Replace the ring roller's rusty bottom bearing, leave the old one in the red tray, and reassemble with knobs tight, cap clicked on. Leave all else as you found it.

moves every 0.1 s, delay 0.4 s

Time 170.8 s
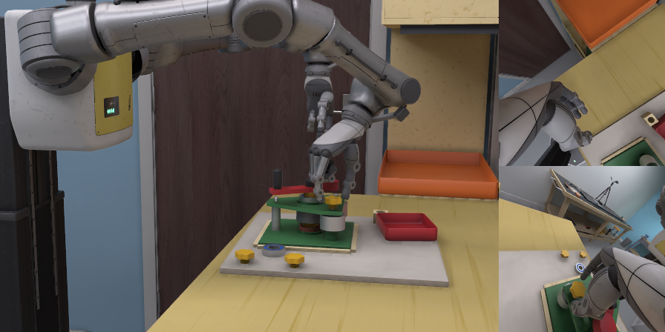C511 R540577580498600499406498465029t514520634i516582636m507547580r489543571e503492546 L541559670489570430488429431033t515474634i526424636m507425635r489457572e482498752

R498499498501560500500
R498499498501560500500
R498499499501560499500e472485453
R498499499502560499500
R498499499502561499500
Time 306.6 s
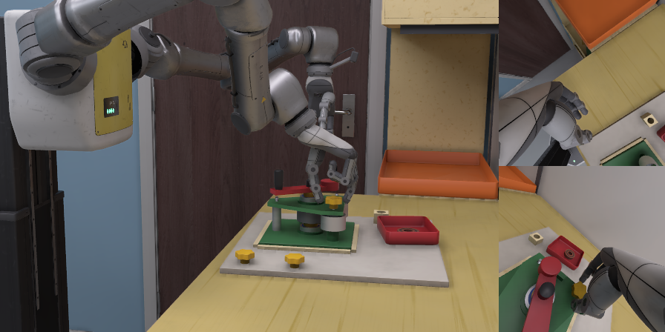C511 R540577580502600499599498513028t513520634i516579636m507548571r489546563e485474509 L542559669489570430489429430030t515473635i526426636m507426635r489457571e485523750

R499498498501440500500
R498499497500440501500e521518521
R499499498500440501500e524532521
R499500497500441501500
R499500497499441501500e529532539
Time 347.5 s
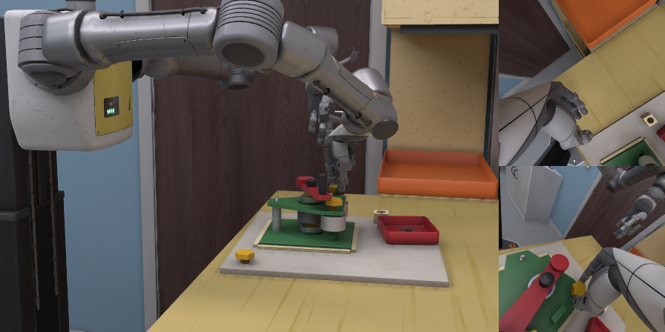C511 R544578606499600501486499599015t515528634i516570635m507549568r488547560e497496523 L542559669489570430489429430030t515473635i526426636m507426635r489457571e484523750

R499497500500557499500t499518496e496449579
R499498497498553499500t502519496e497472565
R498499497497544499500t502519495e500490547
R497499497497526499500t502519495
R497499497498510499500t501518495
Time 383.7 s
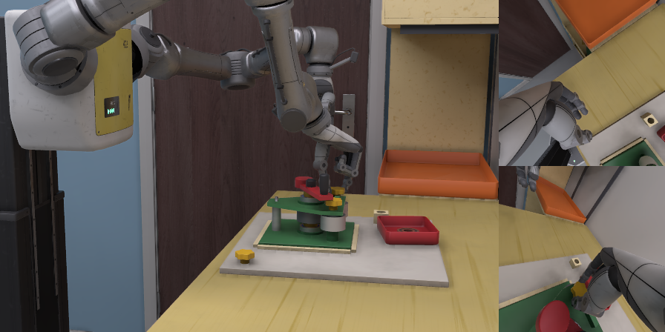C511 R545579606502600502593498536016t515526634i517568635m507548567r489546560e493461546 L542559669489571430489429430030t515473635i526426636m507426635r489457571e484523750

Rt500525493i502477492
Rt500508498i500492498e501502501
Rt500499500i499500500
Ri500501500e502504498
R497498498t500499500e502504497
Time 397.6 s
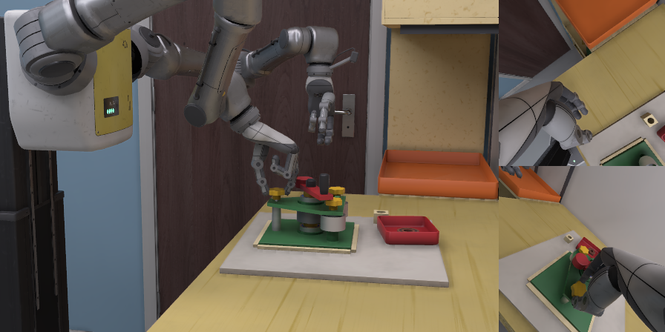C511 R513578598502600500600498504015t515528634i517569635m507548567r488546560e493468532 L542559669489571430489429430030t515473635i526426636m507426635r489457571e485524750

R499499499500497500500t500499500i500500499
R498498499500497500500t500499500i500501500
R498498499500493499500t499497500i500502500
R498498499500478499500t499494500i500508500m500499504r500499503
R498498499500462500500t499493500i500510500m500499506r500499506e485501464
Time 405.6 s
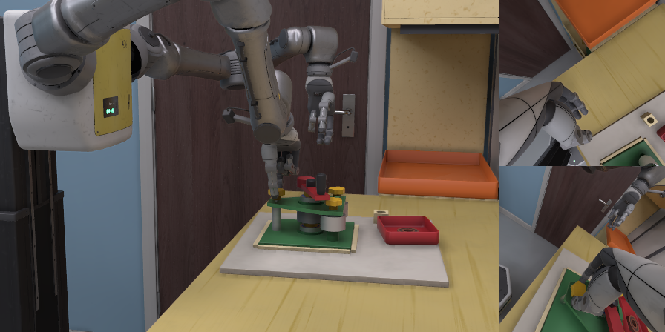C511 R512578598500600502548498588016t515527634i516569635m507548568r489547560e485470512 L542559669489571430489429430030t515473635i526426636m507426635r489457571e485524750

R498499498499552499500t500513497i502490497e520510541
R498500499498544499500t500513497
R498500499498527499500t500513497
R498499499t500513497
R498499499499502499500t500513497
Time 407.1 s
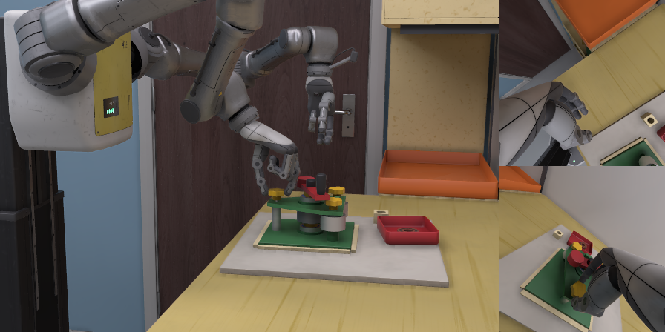C511 R513578598502600499599498484018t514526634i517572635m507548568r489547560e495470535 L542559669489571430489429430030t515473635i526426636m507426635r489457571e485524750

R497498498501450500500t500496500m500498508r500499506
R498498498501443500500t500499500m499500507r500499506e476500452
R498499498501441500500i500501500m499500505r500498505
R498499498501440500500
R499499498501440500500m500500502r500499502
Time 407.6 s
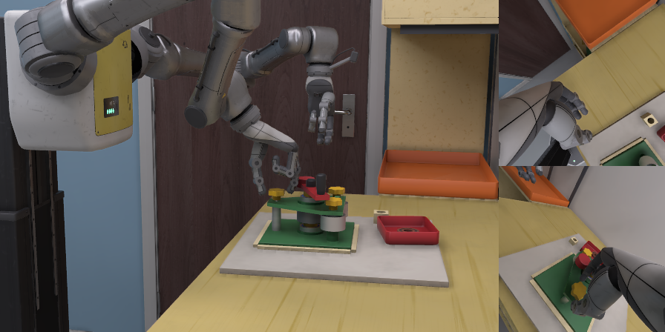C511 R512577598502600500595498532029t513519634i517581635m507547574r489546566e490470522 L542559669489570430489429430030t515473635i526426636m507426635r489457571e485524750

R500499497501440501500
R500499497500440501500e512514509
R499499498500440501500
R499500498500441501500
R500499499500441501500e526513542
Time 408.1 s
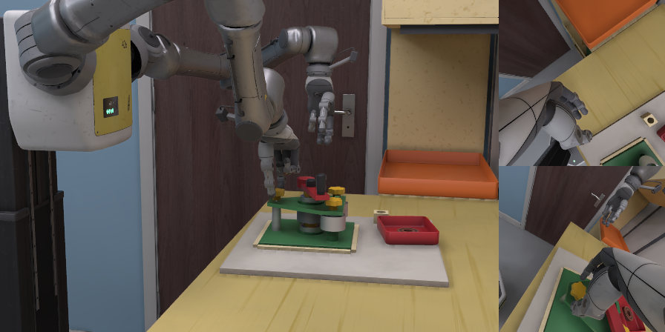C511 R512577598501600502517498599029t513519634i517582635m506547580r489543571e484471511 L542559669489571430489429430030t515473635i526426636m507426635r489457571e485524750

R500499500499441501500
R499499501499440501500
R499499500499440501500
R500499500499440500500e515503557
R500499500499441500500
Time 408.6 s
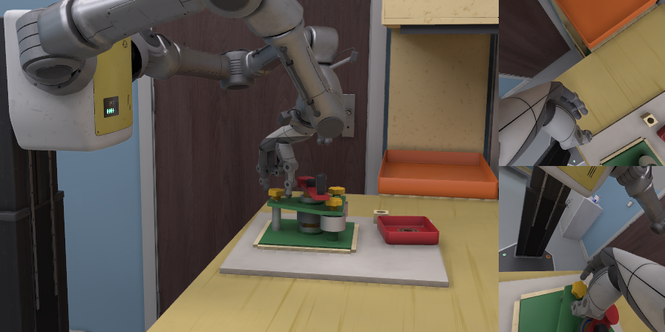C511 R512577597500600502422498563029t513519634i517582635m506547580r489543571e495478526 L542559669489571430489429430030t515473635i526426636m507426635r489457571e485523750

R499499501499440500500
R498499501499440500500e501489547
R499499500498440499500
R499498500498441499500
R498498501499440499500
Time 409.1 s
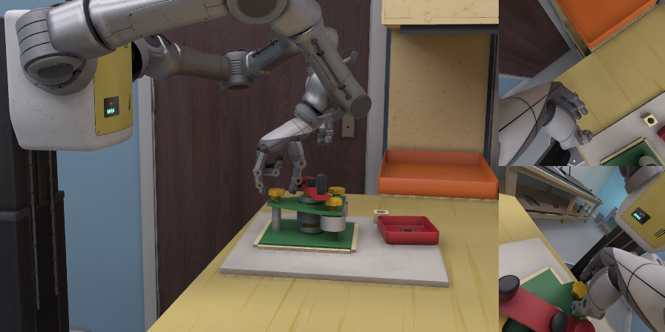C511 R513577597498600501408498462029t513519634i517582635m506547580r489543571e501478551 L542559669489571430489429430030t515473635i526426636m507426635r489457571e485523750

R498499501499440500500
R498499500499440500500e490477516
R499499500500441499500
R498498500500441499500
R498498500500440499500e488476498
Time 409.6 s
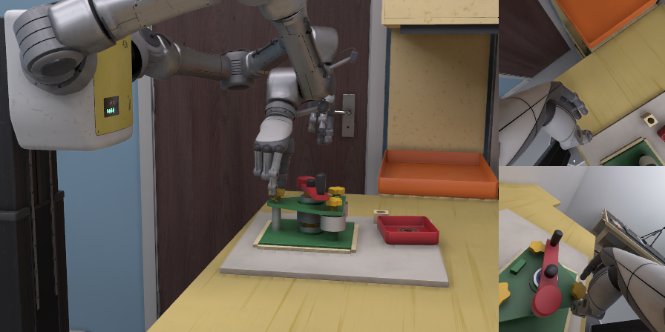C511 R513577597500600498489498401029t513519634i517582635m506547580r489543571e497468567 L542559669489571430489429430030t515473635i526426636m507426635r489457571e485523750

R498499500500441500500
R497499500500446500500
R497499500500455499500e493487484
R497499500500473499500
hold
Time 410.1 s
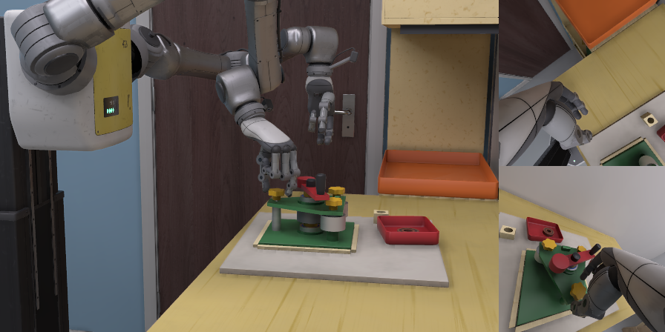C511 R513577598501600499582498442029t513519634i517582635m506547580r489543571e491456567 L542559669489570430489429430030t515473635i526426636m507426635r489457571e485524749

hold
R499499500500500500500
hold
hold
R499501498500496500500t500502500i499499500
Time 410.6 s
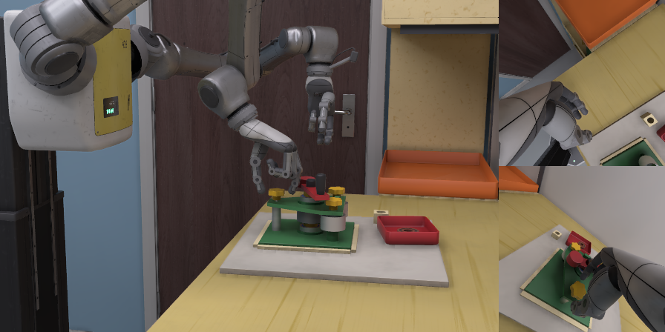C511 R512577598502600500598498481029t513519634i517582635m506547580r489543571e489452562 L542559669489571430489429430030t515473635i526426636m507426635r489457571e485524750

R499503498500492500500t501505500i500496500
R499503498501493500500i500496500
R499501499501498500500t501504500i500496500
Rt501504500i500496500
Ri500496500
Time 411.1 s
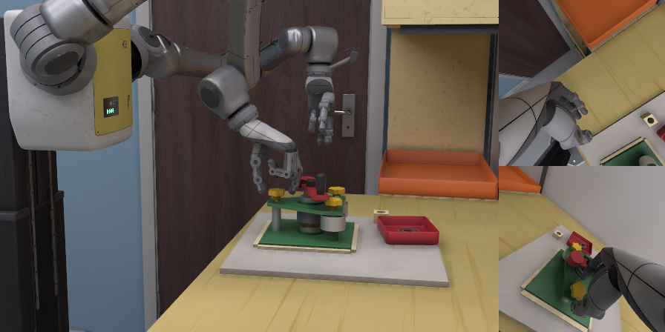C511 R512578598502600499599498487027t514521634i516581635m506547580r489543571e490452561 L542559669489571430489429430030t515473635i526426636m507426635r489457571e485524750

Rt501503500i500496500
Rt501504500i500496500
Rt500499500i500496500
R499499499500503500500i500496500
R499499499500518500500i500496500
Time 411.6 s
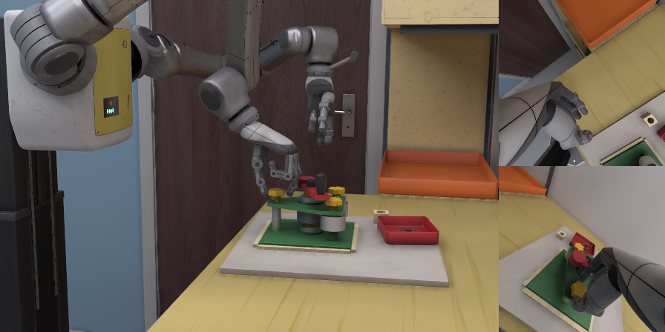C511 R513578598502600500599498489019t515526634i517575635m507547580r489543571e490453560 L542559669489571430489429430030t515473635i526426636m507426635r489457571e485524750

R499500499500536500500i499498500
R499500499500549500500t501505499i500497499e508516522
R499500498500556500500t501510498i501493498m500500497r500500497
R498499499500558500500t501513498i501490497
R498500499500558500500t501512497m500500496r500500497
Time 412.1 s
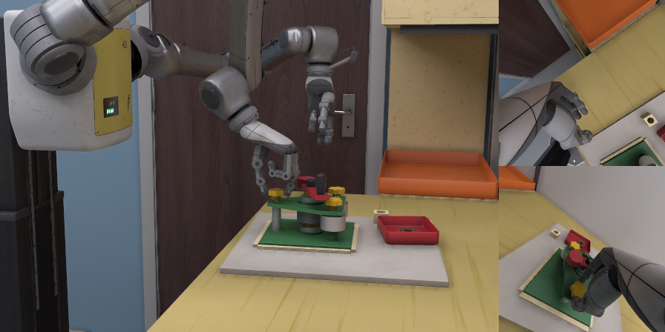C511 R513578597502600500593498464018t514525634i517571636m507547580r489543571e491454564 L542559669489571430489429430030t515473635i526426636m507426635r489457571e485524750

R499500498500558501500t501512498i501489497m500500497r500500497e512526500
R499499498500558501500t500511498m500500497r500500497
R498500498500558500500t500511498m500500497r500500497
R498500499500558500500t500512497m500500497r500501497
R499500498501559500500t500512497m500500497r500501497
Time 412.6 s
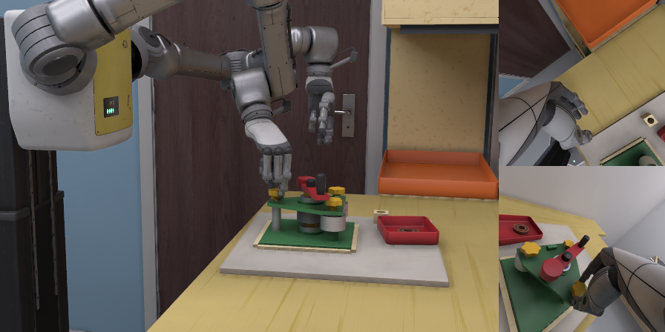C511 R512578597501600498517498402016t515527634i517570635m507547576r489544567e496465569 L542559669489571430489429430030t515473635i526426636m507426635r489457571e485523749

R499500498501558500500t500511497i501490497m500500497r500501497e506521470
R498500498501558500500t500511498i501489497m500500497
R498500499501558500500t500512497m500501497r500501498
R499500499501558500500t500512497e496509456
R499500498501558500500t500512497r500502499
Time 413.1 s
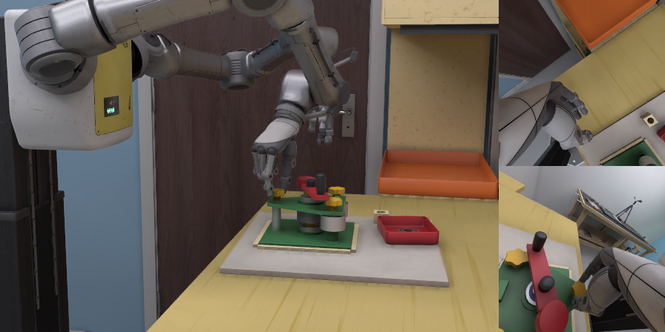C511 R512578597499600498423498436016t515527634i517570635m507547571r489545562e501477558 L542559669489571430489429430030t515473635i526426636m507426635r489457571e485523750

R499500499501558500500t500511498
R498499499501558500500t500511498i502489497
R498499498501559499500t500511498e480495449
R499500498501559499500t500511497
R499500499501558499500t500511497
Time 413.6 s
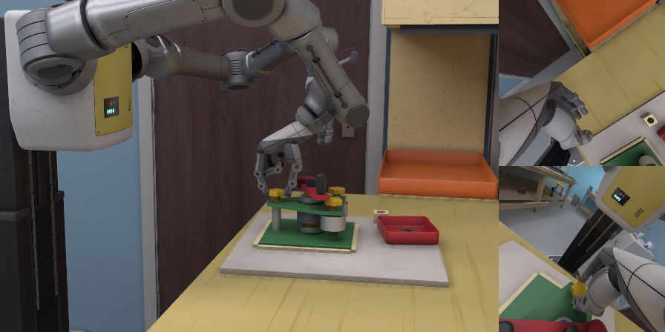C511 R512578598498600500406498535016t515527634i516570635m507548568r489547560e498480535 L542559669489571430489429430030t515473635i526426636m507426635r489457571e485524750

R498499499501558499500t499511498
R498499499501559499500t499511498
R499499499501558498500t499511498
R499499499500558498500t499511497
R498499499500558499500t499511497
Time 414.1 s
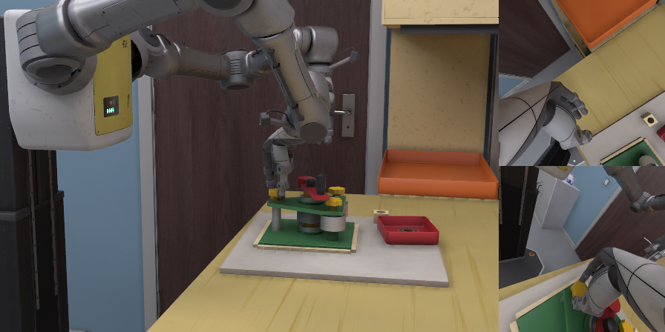C511 R512578598499600501484498599016t515527634i517570635m507548568r489547560e488475513 L542559669489570430489429430030t515473635i526426636m507426635r489457571e484523750

R498499499500558499500t499511497
R499499499499559499500t499511498e519501534
R498499499498559499500t499512498e524500548
R498499499498557498500t499512498e524500556
R498499499498551498500t499512497e521511545
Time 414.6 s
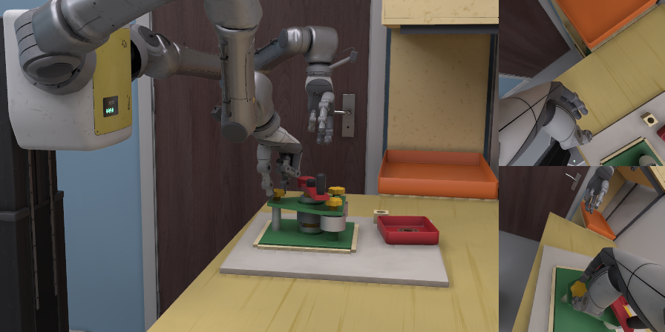C511 R513578598500600503578498562016t515527634i517570635m507548568r489547560e486471514 L542559669489571430489429430030t515473635i526426636m507426635r489457571e485523750

R498499499498544499500t499512497
R498499499498526499500t499512497e511511521
Rt499512497
R498499499499501499500t499512497
Rt499512497
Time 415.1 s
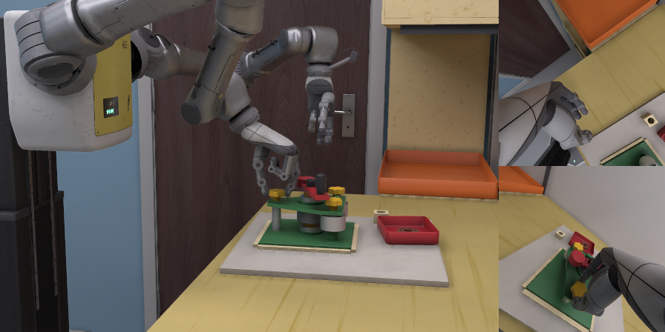C511 R513579598501600501596499471016t515527634i517570635m507548568r489547560e496474535 L542559669489571430489429430030t515473635i526426636m507426635r489457571e485524750

Rt499509498i501492498
R498499499500499500500t499503500i500497500
R498499499500498500500t500499500i500501500
R499499499500498500500
R499499499500497500500t500499500
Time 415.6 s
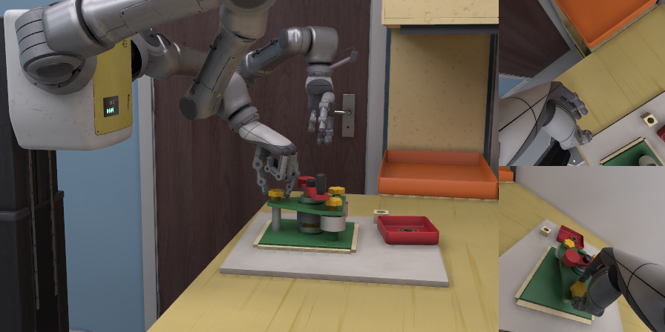C511 R513579597502600499593498464016t515527634i517570635m507548568r489547560e497475537 L542559669489571430489429430030t515473635i526426636m507426635r489457571e485523750

R498499500500496500500t500499500i500501500
R498498500500493500500t499497500i500503500
R498496500500478500500t499494500i500509500m500499504r500499503e492497480
R498496499501461500500t499494500i500509500m500499507r500497506e484496462
R497497498501449500500t500497500m500498508r500497507e478498449
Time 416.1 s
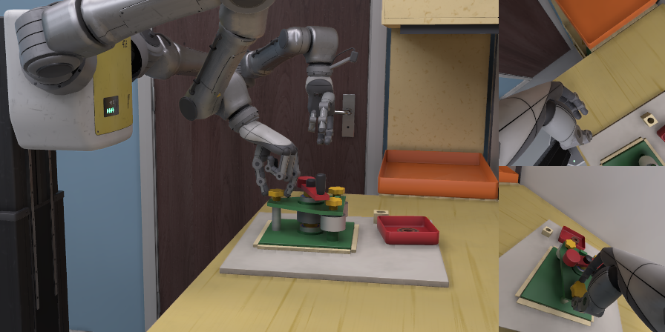C511 R512578598502600499595498468019t514525634i517572635m507548568r489547560e497475536 L542559669489571430489429430030t515473635i526426636m507426635r489457571e485523750

R497498498501442500500t500499500m500500507r500498507e474499446
R498499498501439499500m500500505
R499499498501438500500r500500503e478498465
R499499498501438500500
R499499498501438501500m500500501r500500501
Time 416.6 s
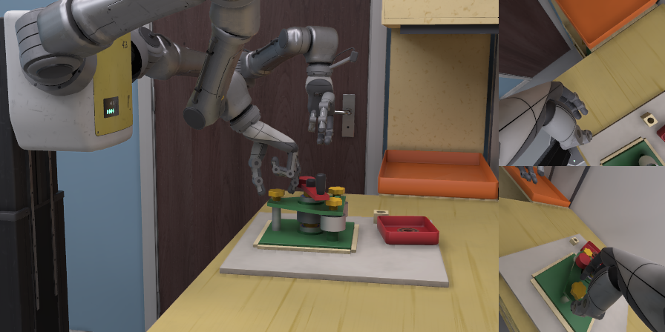C511 R512577598502600500593499536029t513519634i517582635m507546577r489544568e489473518 L542559669489571430489429430030t515473635i526426636m507426635r489457571e485524750

R499500498501439501500
R500499498501439501500e516507520
R500499498500439501500
R500499498500439501500
R499499499500439501500
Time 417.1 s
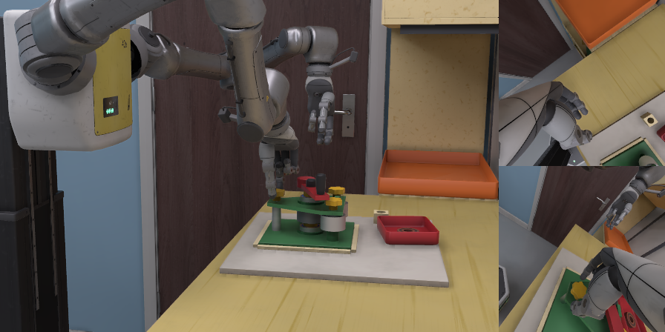C511 R512578598501600502510498600029t513519634i517582635m507547580r489543571e485471511 L542559669489571430489429430030t515473635i526426636m507426635r489457571e484523750

R499499500499439501500
R500499500499439500500
R500499500499439500500e517505559
R499499500499439500500
R499499500498438500500
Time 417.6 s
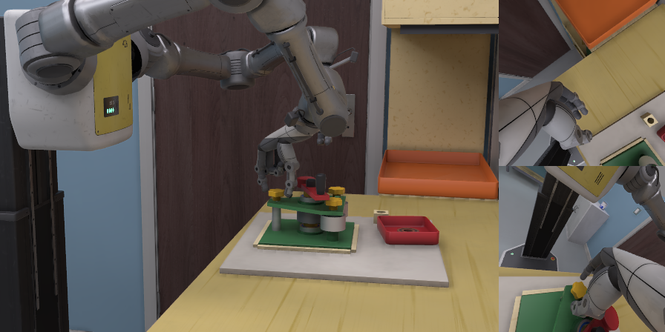C511 R512577597499600502416498554029t513519634i517582635m507547580r489543571e496476530 L542559669489571430489429430030t515473635i526426636m507426635r489457571e485523750

R499499501498438500500
R499499501499439500500e498488546
R499499500499439499500
R499498500499439499500
R498498501499439499500
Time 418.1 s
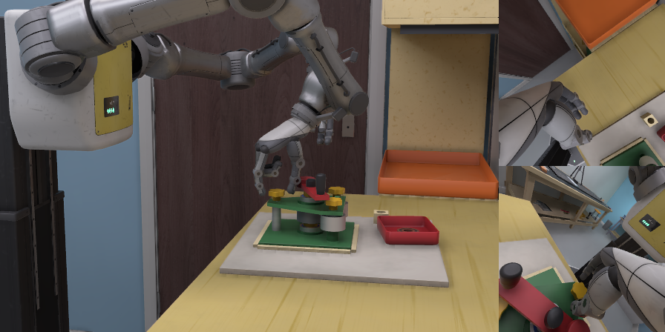C511 R512577597498600500414499450029t513519634i517582635m507547580r489543571e500476556 L542559669489571430489429430030t515473635i526426636m507426635r489457571e485523750

R498499501499438499500e489476521
R498499500499438499500
R498499500499439500500
R498499501500439500500e487476501
R498499500500439499500
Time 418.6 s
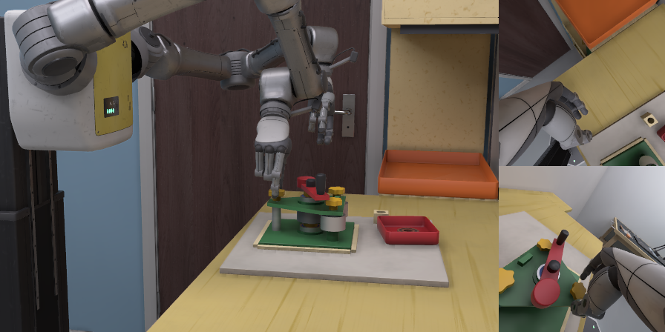C511 R512577597500600499505499400029t513519634i517582635m507547580r489543571e495464570 L542559669489571430489429430030t515473635i526426636m507426635r489457571e485523750

R498498500500439499500
R497498500500439499500
R497499499500439500500
R497500499500440500500e497499442
R497500499501444500500e498510426
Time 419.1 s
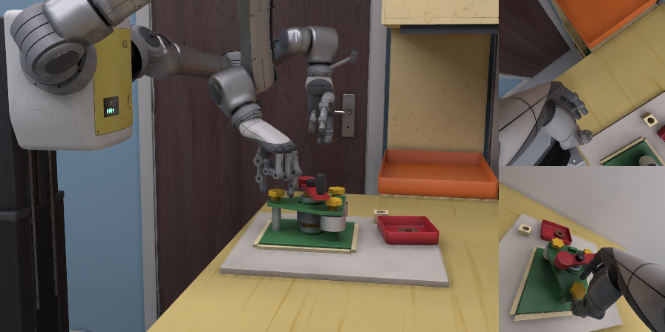C511 R513577598502600499591498459029t513519634i517582635m507547580r489543571e489452568 L542559669489570430489429430030t515473635i526426636m507426635r489457571e485524749

R497499498501453500500e496515429
R498498498501471499500
R499499499
hold
hold
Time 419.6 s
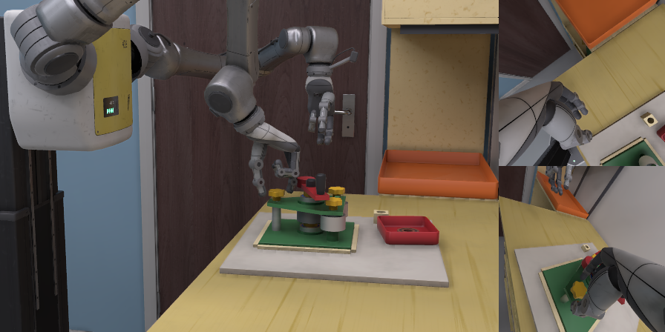C511 R512577598501600500584499555029t513519634i517582635m507547580r489543571e487452540 L542559669489571430489429430030t515473635i526426636m507426635r489457571e485523750

hold
hold
hold
hold
hold
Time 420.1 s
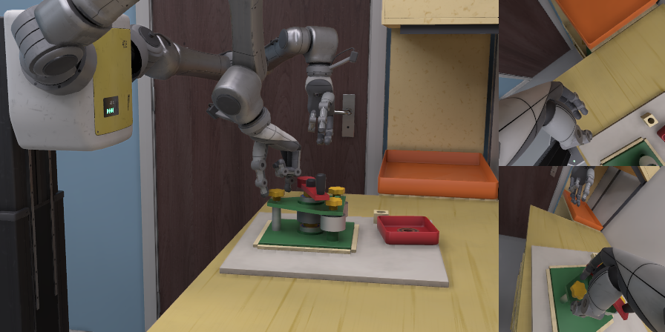C511 R512577598502600501578498562029t513519634i517582635m507547580r489543571e487453536 L542559670489570430489429430030t515473635i526426636m507426635r489457571e484523750

R500502501500488500500t500502500i499499500e501507489
R501504502500478500500t501505500i500495500e501509486
R501502500501483500500e500506492
Rt501504500i500495500
R499499500500500500500t501504500i500495500
